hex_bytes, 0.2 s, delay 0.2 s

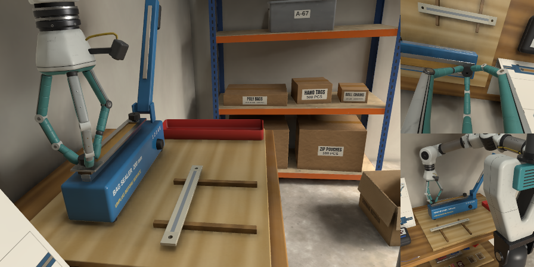R -202 220 482, 0 100 0, -51 0 -86, 20, tips 0 -17 198, 14 8 198, -14 8 199. Base. Camera 349, -2 36 93, 100 6 0

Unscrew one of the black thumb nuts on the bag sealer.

8057FD7FD7FD8032B9E388007F480880D80780C7F580580C800800800
